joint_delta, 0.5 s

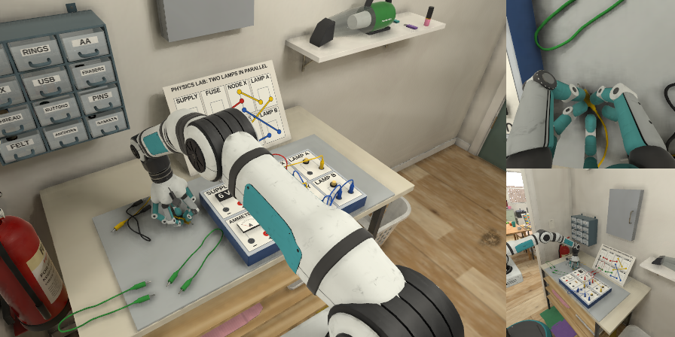R joints -6 73 52 -8 70 -22, 697 39 16, -25 -15 -96, 81 51 -29, 36, tips 0 -26 133, 12 -4 139, 15 21 132, -15 21 132, -12 -4 139. Torso joints 729. Base. Camera -35 255 811, 66 -41 -63, -52 -85 1

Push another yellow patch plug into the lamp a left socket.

R500506495500499500499t500500500i499500499m500500500r499501500l502501499 B500500500
